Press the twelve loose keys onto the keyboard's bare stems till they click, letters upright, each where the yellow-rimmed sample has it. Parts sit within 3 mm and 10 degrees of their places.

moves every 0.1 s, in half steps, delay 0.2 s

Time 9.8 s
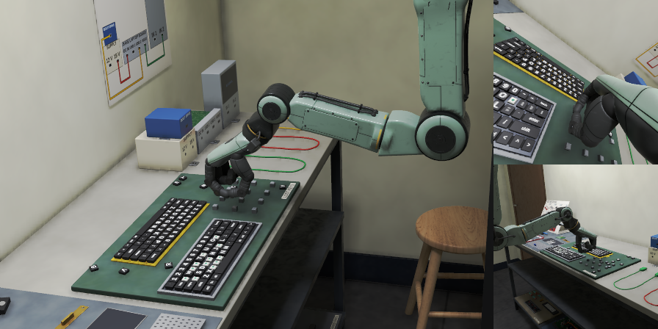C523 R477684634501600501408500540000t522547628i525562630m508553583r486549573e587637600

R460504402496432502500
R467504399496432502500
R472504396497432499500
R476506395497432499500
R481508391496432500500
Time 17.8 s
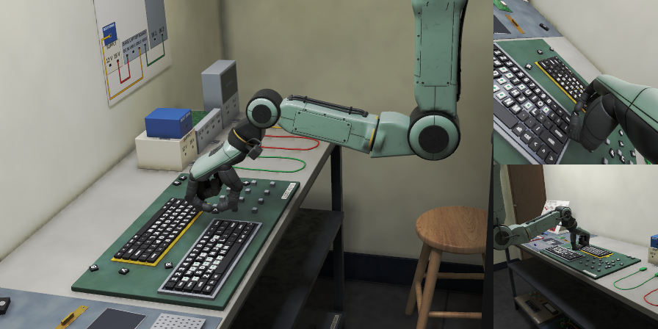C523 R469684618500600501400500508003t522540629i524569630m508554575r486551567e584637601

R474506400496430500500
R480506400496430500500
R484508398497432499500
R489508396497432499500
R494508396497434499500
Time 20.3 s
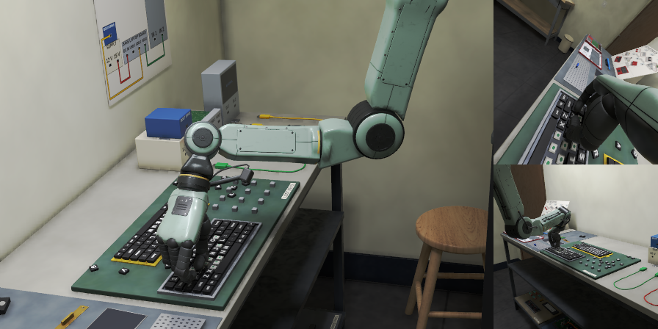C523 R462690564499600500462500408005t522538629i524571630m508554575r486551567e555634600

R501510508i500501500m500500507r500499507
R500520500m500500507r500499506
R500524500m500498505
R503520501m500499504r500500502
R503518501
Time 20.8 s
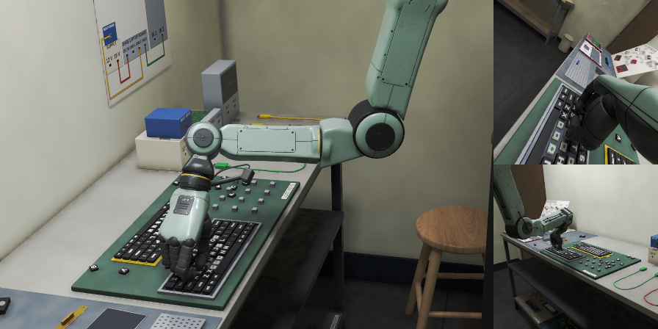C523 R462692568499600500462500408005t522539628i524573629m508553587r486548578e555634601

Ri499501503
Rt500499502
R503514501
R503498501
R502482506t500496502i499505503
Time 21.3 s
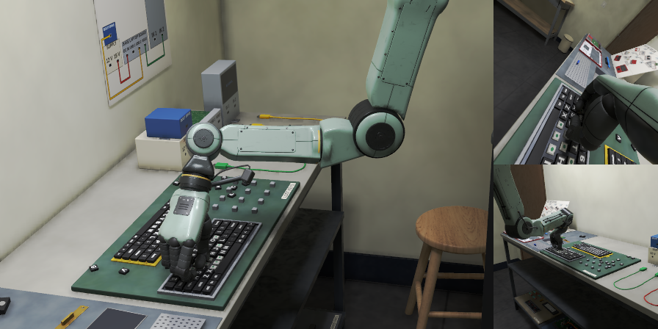C523 R462692568499600500462499408004t522539628i524573629m508552590r486548579e555634601

R502476521500498500500i499506502
R501476543500494500500t500498500i500503500
R505480581499490498500i500500499r500500501
R506482613500486500500t500500499
R506488628502486499500i500499499
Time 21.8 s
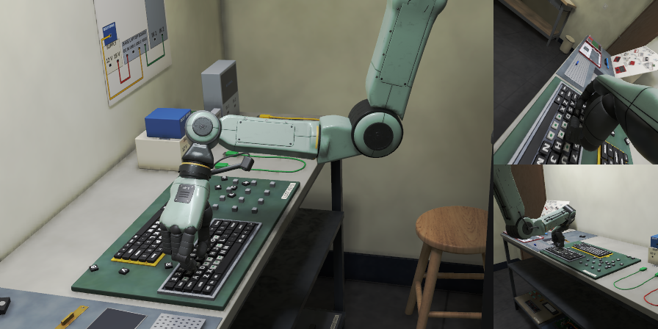C523 R463687575499600500465500406010t522536630i523578632m508552590r486548579e555634602

R506490630501486497500
R507492632501484497500
R506494630502484499500
R506498630504484498500
R507502632504484498500
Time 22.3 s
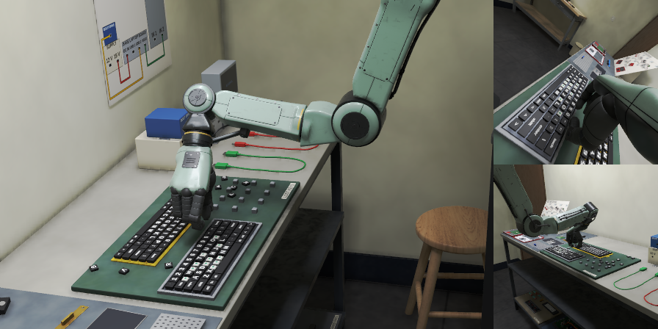C523 R464684610499600499478499402010t522536629i523577631m508552590r486548580e549632612

R507504632502484499500
R506506630501486497500
R507508626503486497500
R506508619504486498500
R506508604502488499500
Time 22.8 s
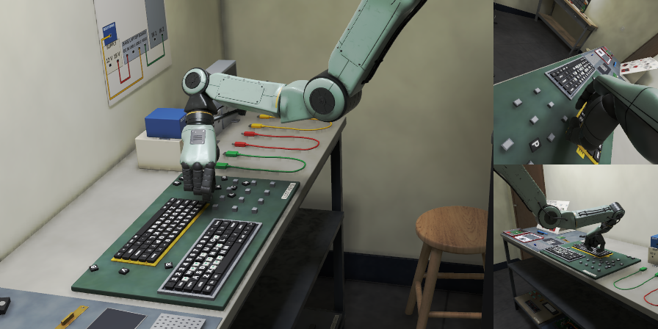C523 R466685645500600499492498400010t522536629i523577631m508552590r486548580e537624629

R503508586502490499500
R502508569504492500500
R501510548504494500500
R502510525
hold
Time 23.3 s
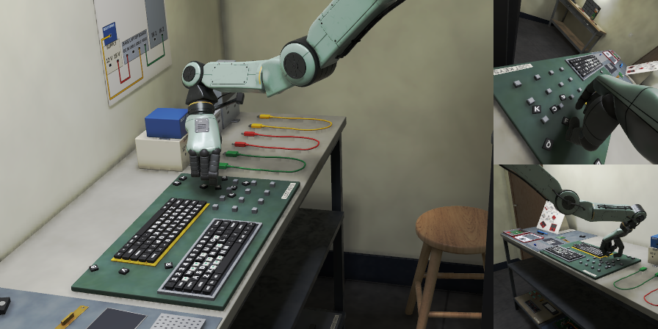C523 R467688670500600499502499400010t522536629i523577631m508552590r486548580e526610647

hold
R498500501
hold
R500500500
hold
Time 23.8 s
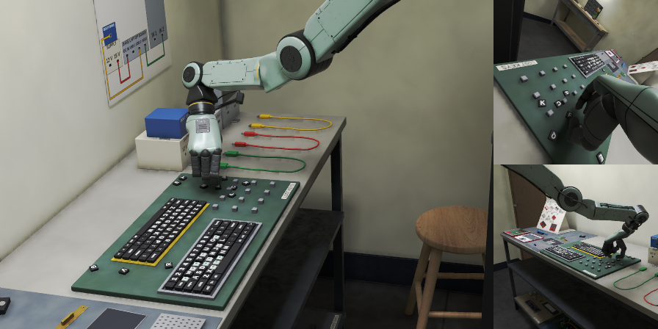C523 R468689672500600500502500400010t522536629i523577631m508552590r486548580e524607649

hold
R505510496500498500500
R510522493t500501500i500498500
R509524496i500498499
R504518498t501503498i501496498m500500497r500500497
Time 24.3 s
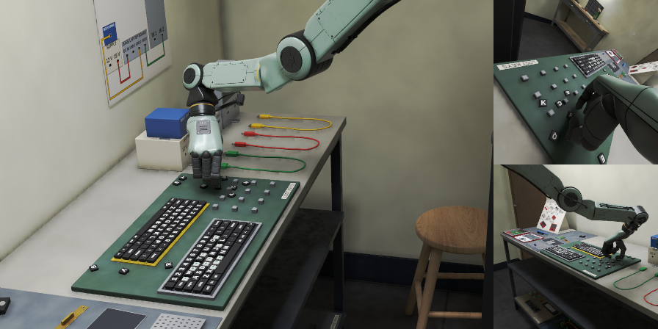C523 R468691671500600500503500400010t522536629i523577631m508552590r486548580e525607649

Rt500502500i500497500m499500500r501500500
Rt500504500i500496500r500500501
Ri500496501r500500502
Ri501495500
Rt500503500i501495500
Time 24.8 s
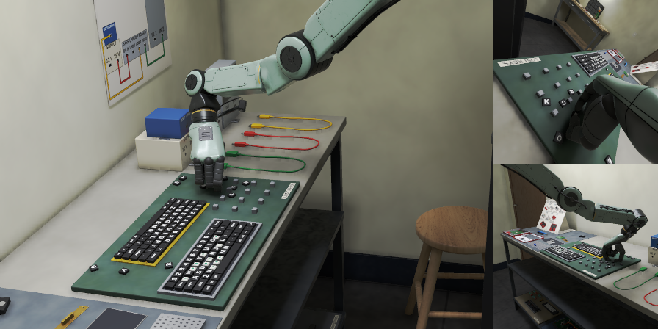C523 R469694671500600500503500400004t522539628i524572630m508552589r487548580e524607649

Rt500499500i500499500
Rt500501499i500498499m500501499r500500499
Rt500503497i500496497m501500497r500500496
Rt501505497i501495497m501500496
Rm500500496r500500496
R500496500t501507498i501494498m500500496r500500497
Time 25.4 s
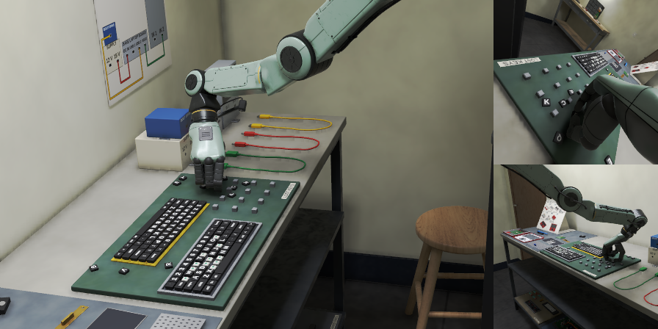C523 R469694671500600500503500400002t522540629i524570631m508552588r487548579e525607649

R500490500m500500496r500500497
R500482500m500500496r500500497
R501476497500502500500m500500496r500501497
R501476482500510500500
R499480463500522500500i501494496m500500496r500501497
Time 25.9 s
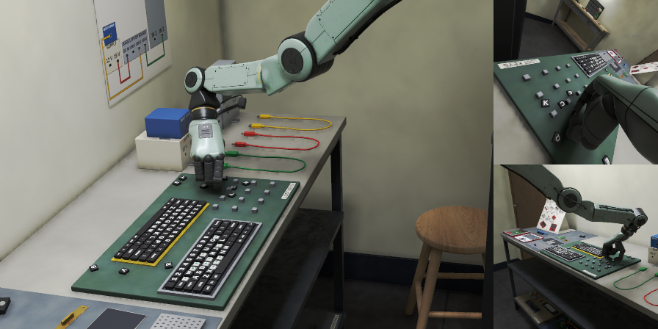C523 R469692671500600500503500400002t523540629i524570631m508552582r487548573e525608649

R499486448499532498500
R500490439499536498500t500506497m500501498r500501497
R498492435498538501500
R498492431498542501500i501494497m500502499r500501498
R499492422498548501500
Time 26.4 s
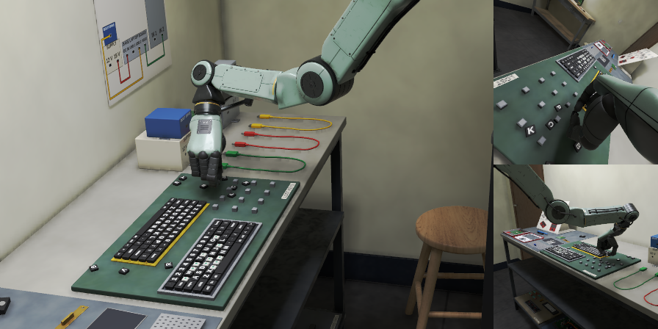C523 R469686661500600501481501402002t523540629i524569631m508553577r487550569e536620638

R497494414498554501500
R497494408498558501500
R496496401499560503500
R496498401501560502500
R500500409499556503500
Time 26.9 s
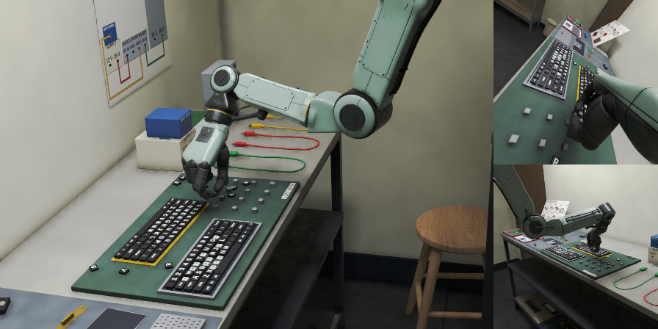C523 R468684639501600500439501421003t522540629i524569631m508554576r487551567e554633619

R498502416499552503500
R498504420498548501500
R498504429499544503500
R497504434499542503500
R498506435499540503500
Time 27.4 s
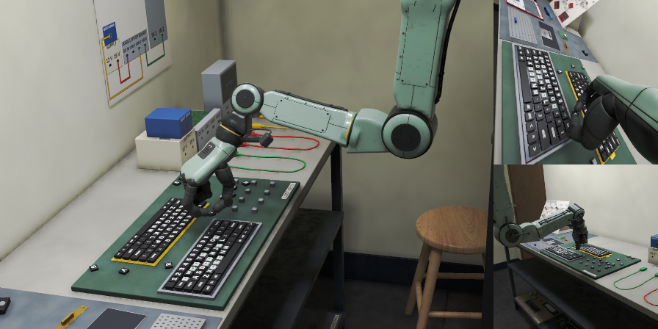C523 R468684614501600500408501462003t522540629i524569631m508554576r487551567e574637604

R498506435501538502500
R499506437500538500500
R497504438498536501500
R498506440498536501500
R498508440499538503500
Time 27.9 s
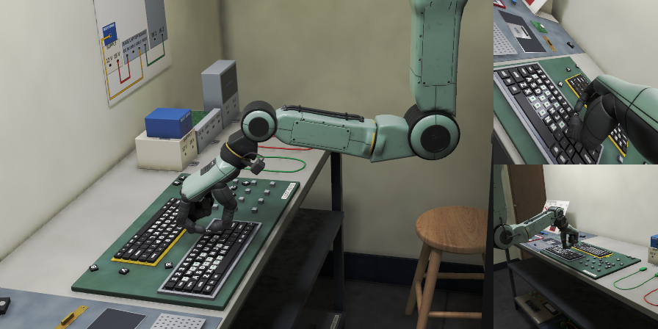C523 R467685597500600501400500499003t522540629i524569631m508554576r487551567e583637602

R497508438499538503500
R498508446500532500500
R497512464499522498500
R498510481497512499500
R499504494
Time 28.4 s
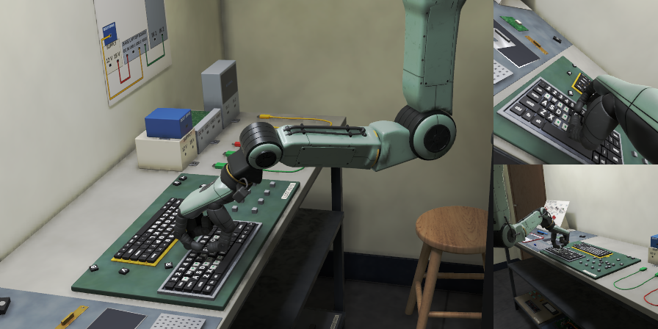C523 R467688580499600501406499533003t522540629i524569631m508554576r487551567e579637602

hold
hold
R500510500
R500518500
R500514500
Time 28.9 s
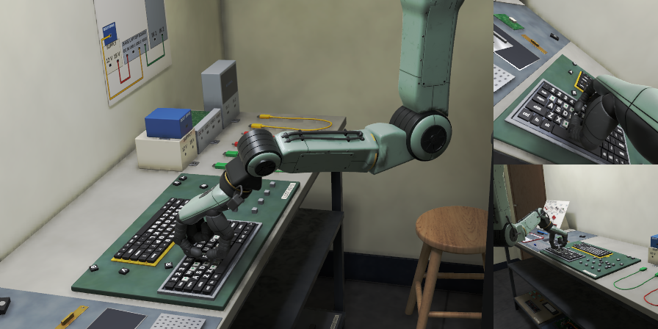C523 R467689578500600500408500538003t522540629i524569631m508554576r487551567e577637601

R500506500502500499500t501505497i501496498r500501500
Rt500502499i500499499
R500498500500500500500t500499500i500501500r500499500
R500492500r500499500
R504490498t500498500i500501500
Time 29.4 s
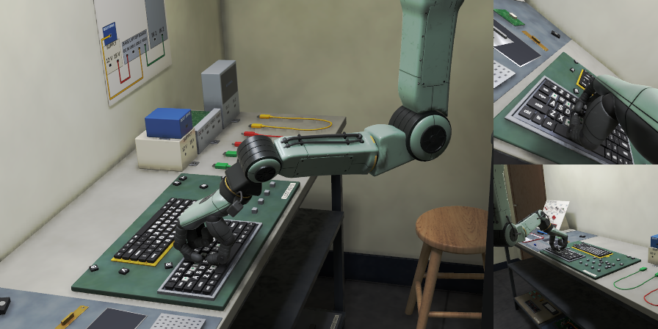C523 R467692578500600500408500538003t523540629i524569631m508554576r487551567e577637601

R517492499t500497500i499504500m500499504r500499503
R530498498t500499500m500498508r500499506
R523504499m500498509r500499506
R507510501t500501500i500501500m500499509r500499507
R500518500r500499506
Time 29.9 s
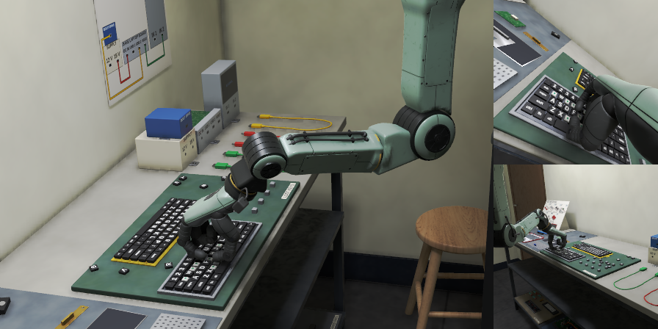C523 R470690578500600500408500538007t522537629i524573631m508553579r487550570e580637602

R500524500t500501500m500500503r500499505
R502520499m500500502r500500503
hold
hold
R502498499i499501502
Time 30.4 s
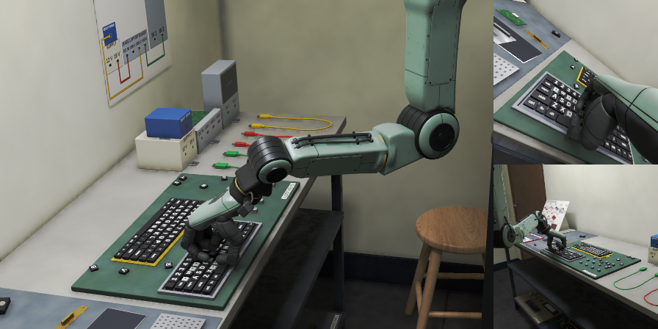C523 R471692578499600500408499538005t522539628i524573629m508552588r487548579e581637602

R498480501t500497502i499505503
R479470502500506500500t500496501i499505502
R459468505500512500500i500503500
R425476509502522499500
R393482509500530500500t500499499
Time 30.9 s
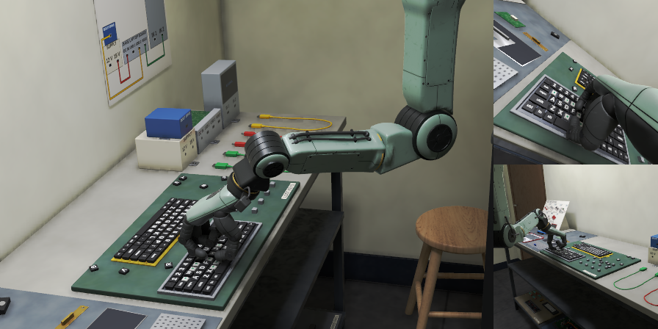C523 R469689578499600500408500540009t522537629i523577632m508552589r487548579e579638602

R381490508500534500500i500500499
R385494511502532499500
R398496512500530500500
R412500508501526502500
R419504509501524502500
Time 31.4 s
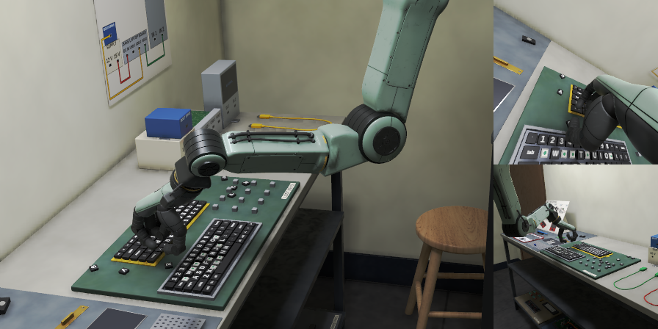C523 R442685580501600500422500563011t522535628i523578631m508552589r487548579e550633592

R426506506501522502500
R436508504501518502500
R445508504501514502500
R450508504501514502500
R462512503501512502500
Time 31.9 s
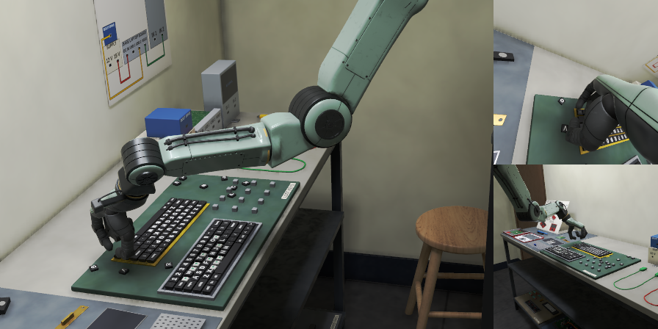C523 R420686582501600500438500578011t522535628i523578630m508552589r487548579e525620586

R475516502498508501500
hold
R498502501
hold
hold
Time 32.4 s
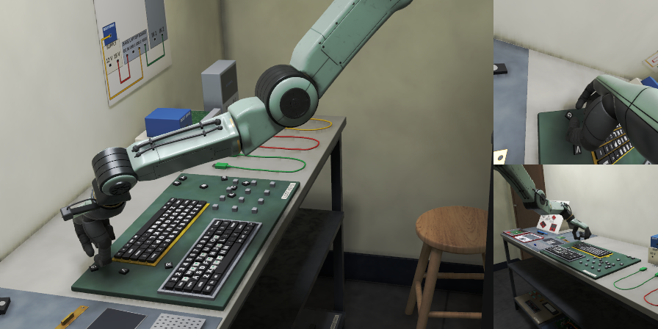C523 R411689583500600500445501584011t522535628i523578630m508552589r487548579e511609583

R493512499501494502500
R487524499500488500500
R491522500
R497516499500498500500t500501500i500498500
Rt500505500i500495500
